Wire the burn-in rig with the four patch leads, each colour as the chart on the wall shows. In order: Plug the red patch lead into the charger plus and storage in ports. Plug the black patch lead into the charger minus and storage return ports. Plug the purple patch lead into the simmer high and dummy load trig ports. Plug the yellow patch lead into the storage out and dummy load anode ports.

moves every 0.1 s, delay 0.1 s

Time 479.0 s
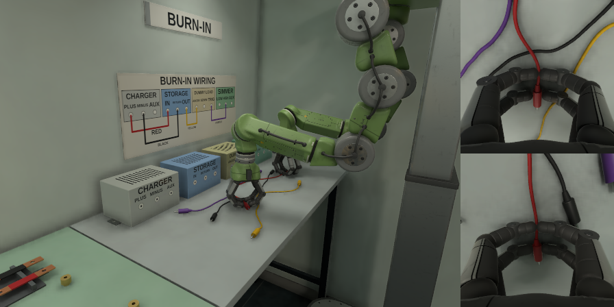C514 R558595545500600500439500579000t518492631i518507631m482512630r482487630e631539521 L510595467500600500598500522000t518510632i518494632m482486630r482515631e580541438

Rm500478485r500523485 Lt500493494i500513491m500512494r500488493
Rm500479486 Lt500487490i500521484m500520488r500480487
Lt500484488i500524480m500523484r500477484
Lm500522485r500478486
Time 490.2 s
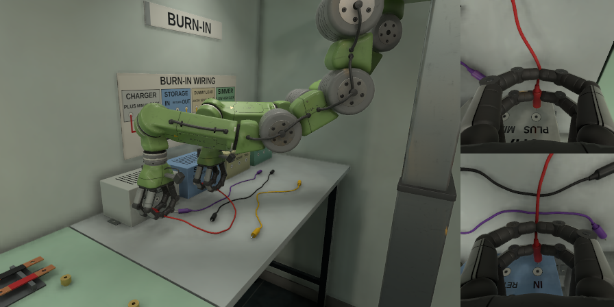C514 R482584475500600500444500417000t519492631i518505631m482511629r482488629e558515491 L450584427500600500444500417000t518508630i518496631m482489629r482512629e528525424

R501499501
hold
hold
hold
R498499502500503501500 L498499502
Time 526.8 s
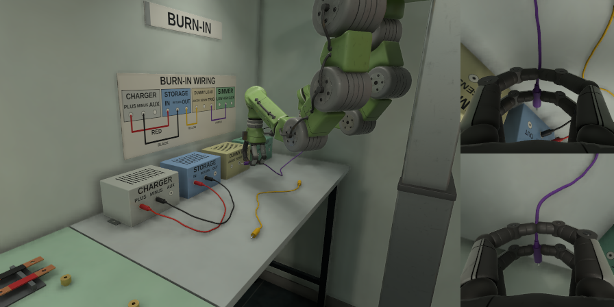C514 R583575580500600500401500514000t518493629i518505630m482511629r482488629e614532511 L521576519499600500533500405000t519507630i518495630m482488629r482511629e550532449

R487498498500482500500 L509497513500516499500
R486499498500482501500 L509498514500516500500
R486499499500482501500 L509499513500516500500
R487498499501482500500 L508499513501515500500
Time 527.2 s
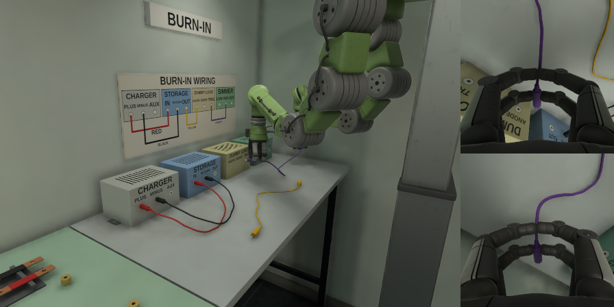C514 R577575580500600500401500485000t518493629i518505630m482511629r482488629e612531513 L525575526500600499508499400000t519507630i518495631m482488629r482511629e550530454

R487498498501482500500 L508499513501515500500
R487499498500481501500 L509499513501516500500
R487499498500481500500 L509499513500516500500
R487498498500482500500e495493504 L509498513500516500500e500498508
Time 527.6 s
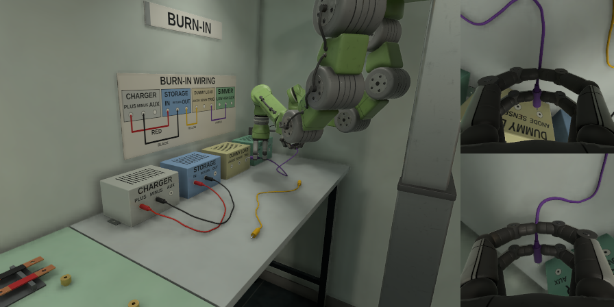C514 R572575580500600500409500458000t518493629i518505630m482511629r482488629e610530515 L529575532500600500485500401000t519507630i518495631m482488629r482511629e550528459

R486498499500482501500 L509498513501515500500
R486499498500482501500e497499503 L508499513501515500500e501490511
R486499498500482500500e494498505 L508501514500516500500e500492505
R485501499500482500500e496498504 L506503515501516500500e500492514
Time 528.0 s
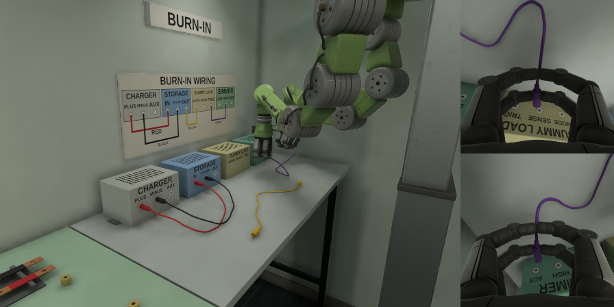C514 R565574580500600500424500435000t518493629i518505630m482511629r482488629e608528517 L532575539500600500462500408000t519507630i518495631m482488629r482511629e551526464

R485506501500482500500e492500507 L504508515500514500500
R483513504501485500500e491500509 L498515514500510500500
R482520506500490501500e490504509 L493521511501506500500e498500507
R485519505500495501500 L492517507501503500500e496495507
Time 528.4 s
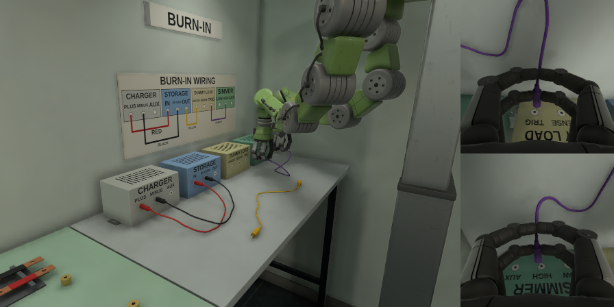C514 R558579581500600500442500418000t518493629i518505630m482511629r482488629e605528520 L533580545500600500445500416000t519507630i518495631m482488629r482511629e550523470

R491513503 L494510503e497495505
R497506500 L498504500e498498502
Le499501501
hold
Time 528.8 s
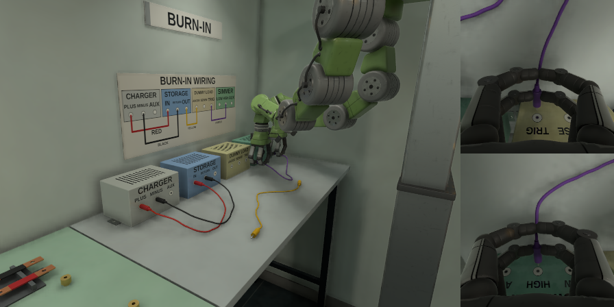C514 R554585583500600499444499417000t518493629i518505630m482511629r482488629e602529522 L531585547500600500444500417000t519507630i518495631m482488629r482511629e549522472

R501498499501500500500
hold
L499499499
hold
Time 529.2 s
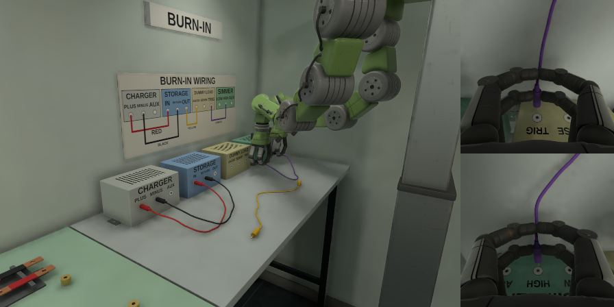C514 R555584583500600500444500417000t518493629i518505630m482511629r482488629e602529522 L531585547500600500444500417000t519507630i518495631m482488629r482511629e549522472

hold
R500499499 L500499499
R498500500500503500500 L496498501500501500500
R495500501500506500500 L492498502500502500500
R493500501 L492499503
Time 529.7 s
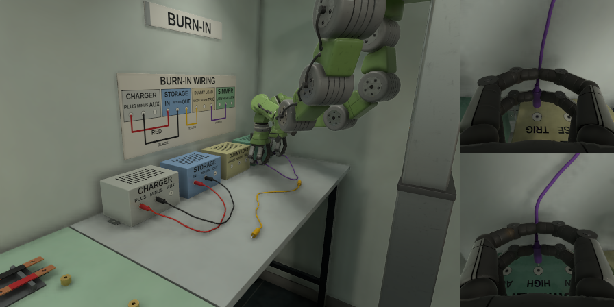C514 R554584583500600500443500418000t518493629i518505630m482511629r482488629e602529522 L530584548500600500443500418000t519507630i518495631m482488629r482511629e549522472

R494500502500502500500 L494500502
R495499502 L495499502
R495498502 L495499502
R495498502 L495498502
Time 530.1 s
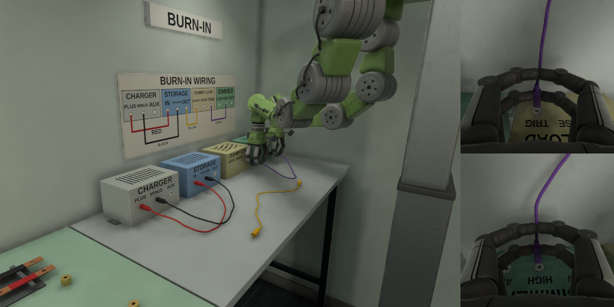C514 R552585585500600500439500421000t518493629i518505630m482511629r482488629e600529524 L527585549500600500443500418000t519507630i518495631m482488629r482511629e547520474

R495499502 L495499502
L496499501
hold
R499499500 L499499500
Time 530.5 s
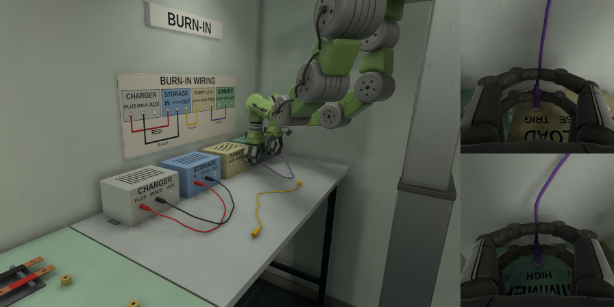C514 R550584586500600500439500420000t518493629i518505630m482511629r482488629e599528526 L525584550500600500442500418000t519507630i518495631m482488629r482511629e546519476

hold
hold
R496499502 L496499502
R493499504 L492499504
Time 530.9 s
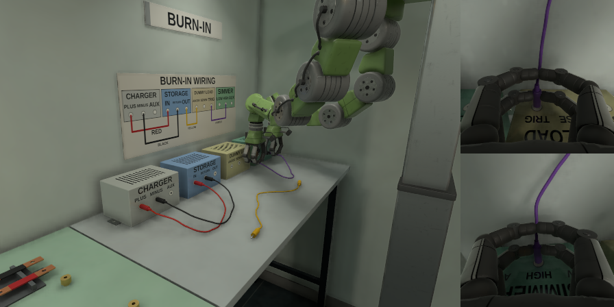C514 R550584586500600500439500420000t518493629i518505630m482511629r482488629e598528526 L525584550500600500443500418000t519507630i518495631m482488629r482511629e546519476

R491499505 L490499505
R491499506 L490499505
R491499506m500479487 L490498506
L491499506
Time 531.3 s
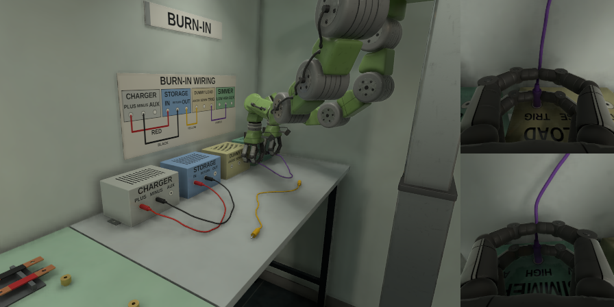C514 R548584587500600500439500421000t518493629i518505630m482511628r482488629e597528528 L524584551500600500442500418000t519507630i518495631m482489629r482511629e544517478

R494499504 L493499504
R497499502 L496499502
R499499500 L499499500
R501499499 L500499499
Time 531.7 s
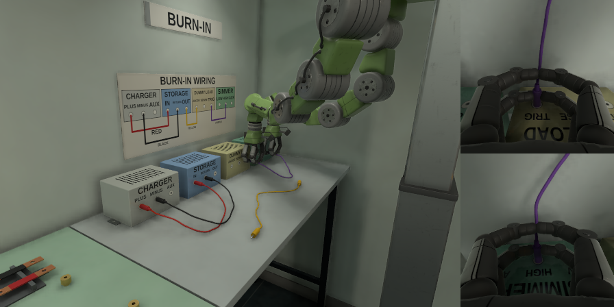C514 R548584587499600500439500421000t518493629i518505630m482511629r482488629e597528528 L524584551500600500443500418000t519507630i518495631m482489629r482512629e545517478

R501499499 L500499499
hold
R500499499
hold
Rr500521487
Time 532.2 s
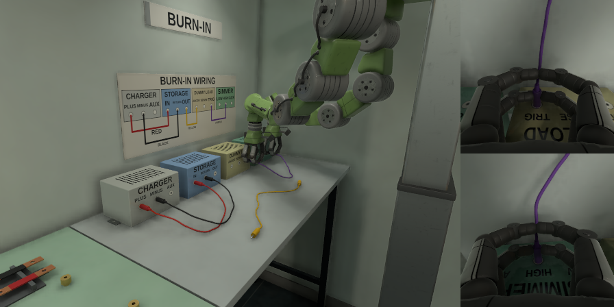C514 R549584586500600500439500420000t518493629i518505630m482511629r482488629e598528527 L524584551500600500443500418000t519507630i518495631m482489629r482512629e545518477

Rt501508494i500486490m500486492r500515492 Lt500492493i500514488m500515491r500485491
R499500499t501495499i500503497m500499498r500502498 Lt500504498i500497496m500501498r500499498
Rt500486502i500515500m500509501r500492501 L499499499t500513500i500485499m500491501r500509501
Rt500485503i500517501m500511502r500490502 Lt500514502i500482501m500490502r500510502
Rt500489502i500515502m500511502r500490502 Lt500512502i500485502m500489502r500511502
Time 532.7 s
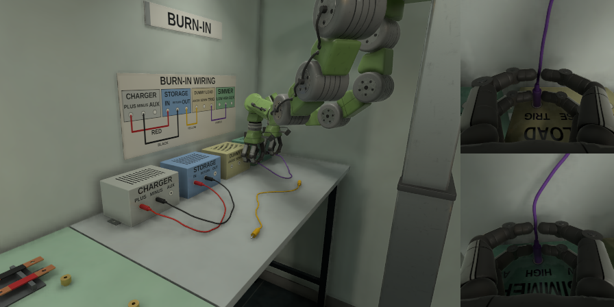C514 R548584586500600500439500420012t518484630i518512629m482515629r482484629e598528527 L524584551500600500442500418011t519515629i518488629m482484629r482516629e545518477

R500498499t500496500i500506501m500505501r500495501 L501498499t500504501i500493501m500495501r500505501
R502495498t500500499r500499500 L502493497i500499500m500499500r500501500
R503491497m500499500r500501500 L505486495
R505485495 L513479488i500501500
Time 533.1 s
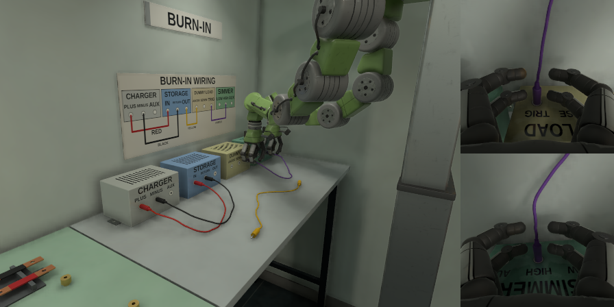C514 R549584586500600500439500420028t518478631i518522631m482522630r482477631e598528527 L524583551500600500442500418028t519522631i518478630m482478631r482522631e545518477

R508480493 L519476480500499500500
R514480485500500499500 L517482467499495500500
R519484478500501499500 L512491458499490500500
R515490472500505500500 L502497456499485500500
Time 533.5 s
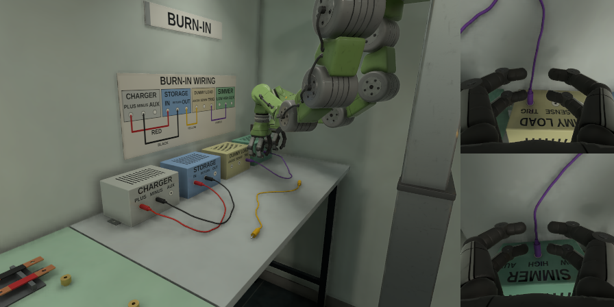C514 R553576582500600500439500421028t518478631i518522631m482521630r482478631e600527524 L531574541499600500447500415027t519522631i518479630m482478631r482522631e549522468

R508495471500510500500 L491498459499482499500
R501498474499512499500 L485499462499481499500
R496499478499513499500 L484500463499481500500
R494499480499514500500 L484500463499481500500
